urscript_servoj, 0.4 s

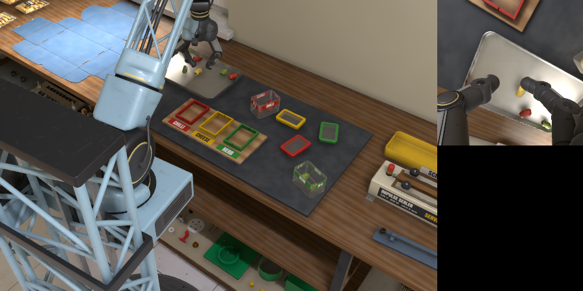R joints -2 46 23 95 -23 44 -73, 734 222 124, -1 0 -100, -32 95 1, 32, tips 0 -29 176, 30 124 157, 0 26 178, -30 124 158. Torso joints 488. Base. Camera -445 -563 1119, 61 37 -70, 52 -86 0
servoj([-0.0388, 0.8016, 0.3956, 1.6608, -0.4012, 0.7713, -1.2796])
rq_move(202)
set_thumb([0.000, -0.029, 0.176])
set_index([0.030, 0.124, 0.157])
set_middle([0.000, 0.026, 0.178])
set_ring([-0.030, 0.124, 0.158])
set_torso([0.488])
set_base([0.000, 0.000, 0.0000])

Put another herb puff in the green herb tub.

servoj([-0.1579, 0.9323, 0.4178, 1.4227, -0.4270, 0.8795, -1.3137])
rq_move(200)
set_index([0.030, 0.125, 0.156])
set_middle([0.000, 0.027, 0.178])
set_ring([-0.030, 0.124, 0.157])
